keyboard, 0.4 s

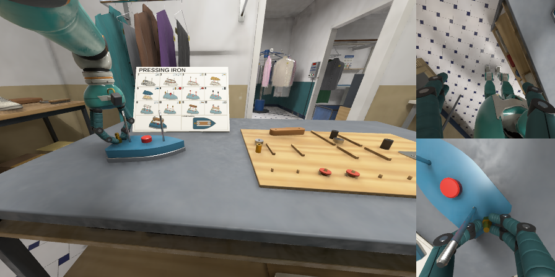R -268 157 382, 2 100 3, -57 4 -82, 10, tips 0 -14 144, 12 13 146, -12 12 146. L -277 -97 -71, 0 100 0, 62 0 78, 126, tips 0 75 145, 12 -74 147, -12 -74 147. Base. Head -52 23. Camera 211, 0 39 92, 100 0 0

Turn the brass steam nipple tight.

R> r1 e12 z2 thumb 0 -8 3 index 0 6 2 middle 0 5 1
